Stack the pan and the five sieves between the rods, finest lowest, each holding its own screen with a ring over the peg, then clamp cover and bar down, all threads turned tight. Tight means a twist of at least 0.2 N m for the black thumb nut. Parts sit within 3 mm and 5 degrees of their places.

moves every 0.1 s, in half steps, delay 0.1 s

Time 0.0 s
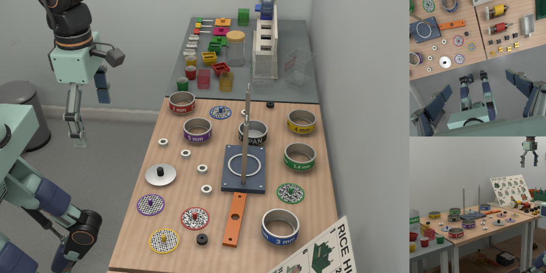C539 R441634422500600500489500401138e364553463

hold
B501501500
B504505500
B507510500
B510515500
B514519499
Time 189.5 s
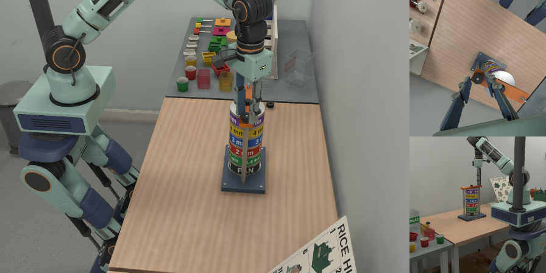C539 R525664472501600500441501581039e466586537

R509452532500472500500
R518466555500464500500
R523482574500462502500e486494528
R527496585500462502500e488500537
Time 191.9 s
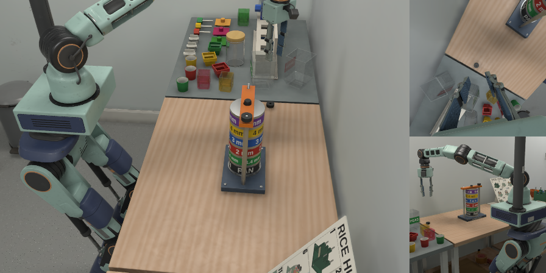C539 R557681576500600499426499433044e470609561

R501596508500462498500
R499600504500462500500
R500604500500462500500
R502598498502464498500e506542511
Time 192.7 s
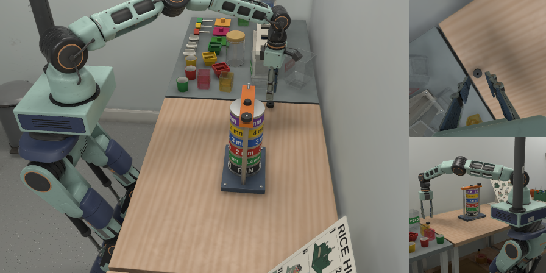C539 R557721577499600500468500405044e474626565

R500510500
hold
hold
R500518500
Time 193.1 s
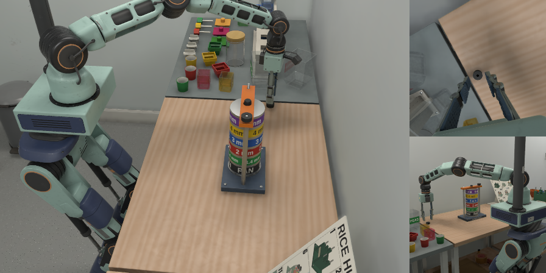C539 R557723577501600500472500404044e474627565

R502536500
R502540500
R502530500
R500518500
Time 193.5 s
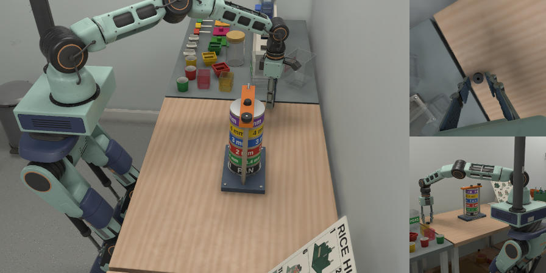C539 R557730577500600500472500404044e475631564

R500506500500500500500
hold
R500500500500500500460
R500500500500500500460
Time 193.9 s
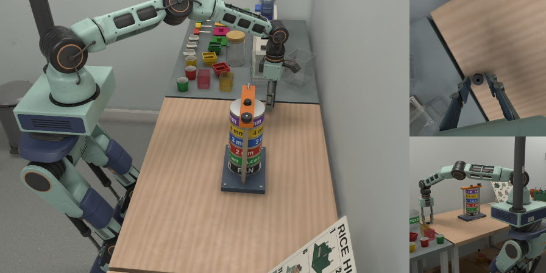C539 R557731577500600500472500404044e475632564

R500500500500500500460
R500500500500500500463
hold
hold
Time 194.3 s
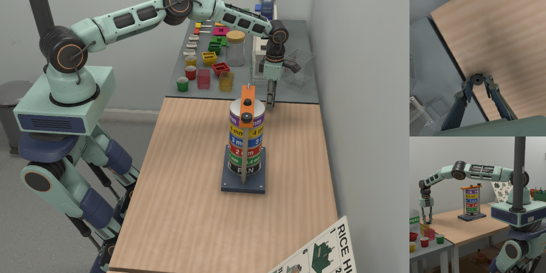C539 R557731577500600500472500404028e475632564

hold
hold
R499476494500494500500
R494450485500488500500
R487428468500478500500
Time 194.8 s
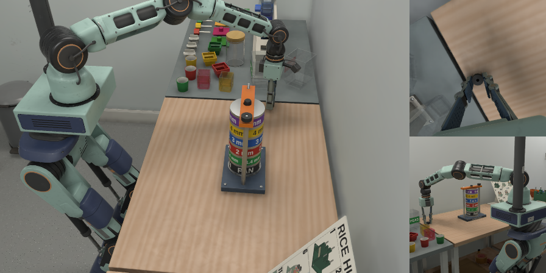C539 R557730577500600500473500404028e475631564

R478420448500468502500
R473418437500464502500e477416492
R472422433498466502500
R471422429498466502500
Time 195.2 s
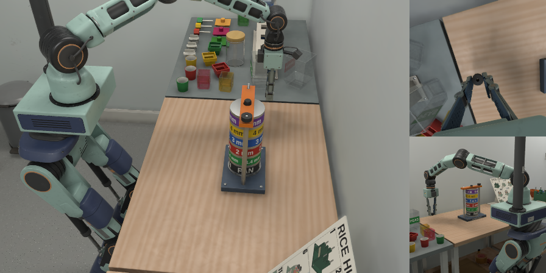C539 R553713567501600501494501400028e470613563

R471424427498466502500
R471424425500466502500
R471424427500466502500
R471424429498466502500
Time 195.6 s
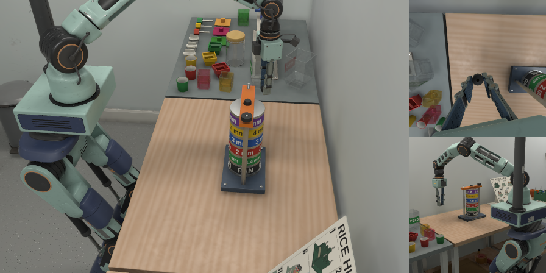C539 R547696551501600501520500402028e464595557

R471426429498466502500e473446467
R472424429500466500500e471448465
R473424427500466500500
R471426429498466502500
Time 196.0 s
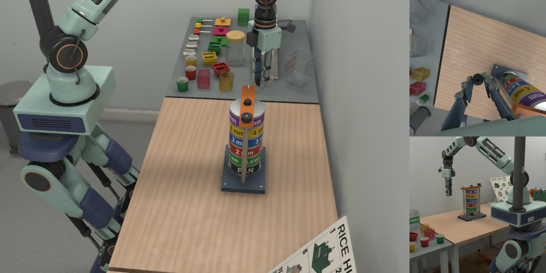C539 R541679535501600500545500411028e458582549

R472428431498466502500
R475436437500470502500
R478446446500474502500
R485468463500482500500
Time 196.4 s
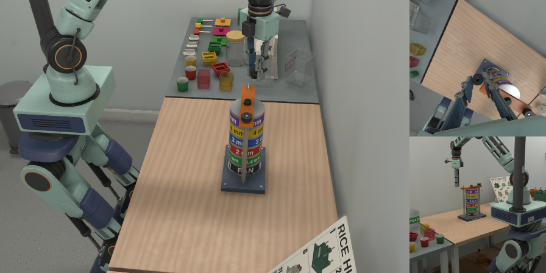C539 R535663520500600500566500425028e451572540

R491490480500490500500
R497502491
hold
hold
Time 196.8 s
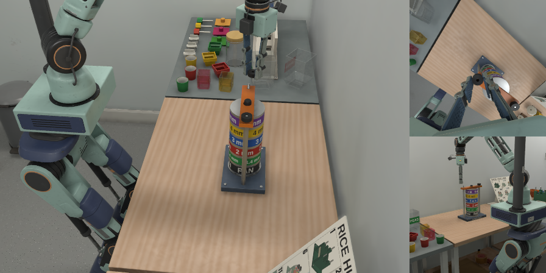C539 R532659514500600500573500432028e449570536

hold
R489506490
R481514481
R483518481
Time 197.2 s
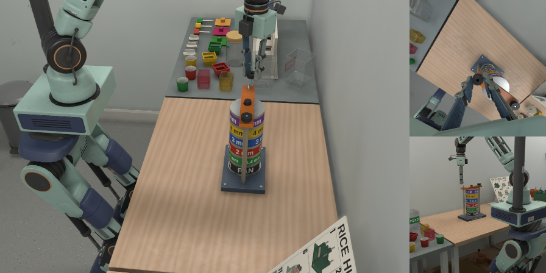C539 R531660513500600500573500432028e449569536

R492520489498500500500
R496524497e507508509
R500522500e509508509
R500516500
